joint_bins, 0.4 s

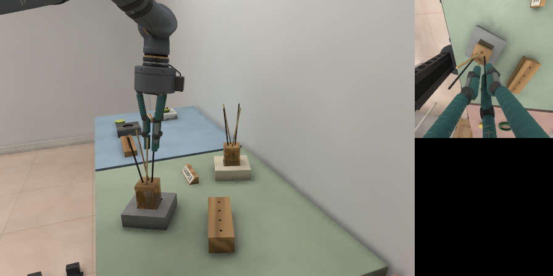R joints -19 -27 64 58 -20 80 71, 507 377 208, -14 -9 -99, 74 65 -16, 13. Torso joints 971. Camera 418 -362 505, 29 89 -36, 95 -32 -3

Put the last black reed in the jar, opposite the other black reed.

128 128 128 128 128 128 128 36 128
